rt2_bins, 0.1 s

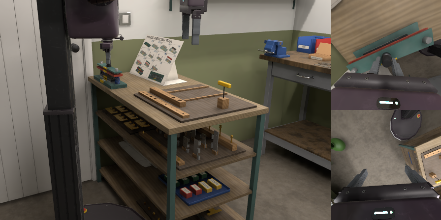R 337 -371 1235, 0 0 -100, 0 100 0, 110. L 98 735 957, 0 0 -100, -16 -99 0, 31. Base. Camera 80 -1381 1361, 17 93 -33, 98 -17 1

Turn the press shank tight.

0 128 128 128 128 128 128 1 128 128 128 128 128 173 183 128 128 128
